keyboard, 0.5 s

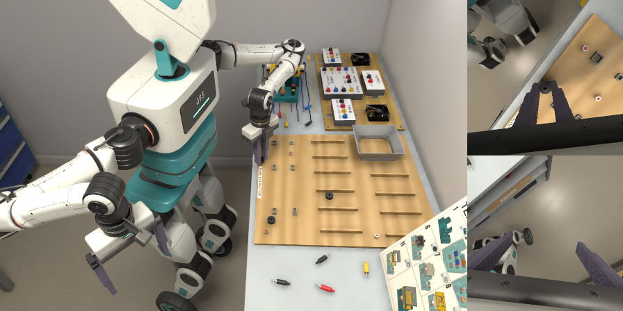R -262 764 445, 0 100 0, -74 0 -68, 128. L 40 956 978, 0 100 0, 75 0 66, 23. Base. Camera 993, -4 69 72, 100 6 0

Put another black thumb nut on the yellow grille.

L> d67 r26 w66 q30 x6
